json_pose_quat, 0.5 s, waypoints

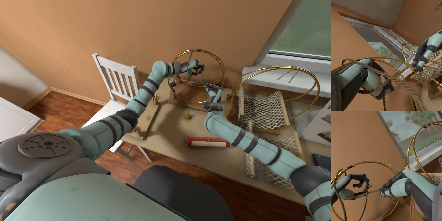R 583 37 945, 63 77 -11, 77 -60 23, 0, tips 12 37 105, 17 42 105, 4 39 106. L 646 84 967, 42 -67 -62, -31 53 -79, 0, tips 15 -33 91, 16 -43 92, 5 -38 53. Base. Head 24 49. Camera 131 32 1353, 50 27 -83, 40 -91 -5
{"right": {"position": [0.583, 0.037, 0.945], "rotation": [0.212, -0.629, -0.396, -0.634], "gripper": 0.000, "thumb": [0.012, 0.037, 0.105], "index": [0.017, 0.042, 0.105], "middle": [0.004, 0.039, 0.106]}, "left": {"position": [0.646, 0.084, 0.967], "rotation": [0.124, -0.241, 0.867, -0.419], "gripper": 0.000, "thumb": [0.015, -0.033, 0.091], "index": [0.016, -0.043, 0.092], "middle": [0.005, -0.038, 0.053]}, "base": [0.000, 0.000, 0.000], "head": [0.416, 0.851]}

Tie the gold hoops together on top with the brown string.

{"right": {"rotation": [0.213, -0.630, -0.395, -0.634], "thumb": [0.014, 0.048, 0.102], "index": [0.017, 0.033, 0.102], "middle": [0.004, 0.035, 0.104]}, "left": {"position": [0.613, 0.135, 0.967], "rotation": [0.100, -0.223, 0.898, -0.365], "thumb": [0.016, -0.040, 0.087], "index": [0.018, -0.036, 0.088], "middle": [0.005, -0.038, 0.054]}}
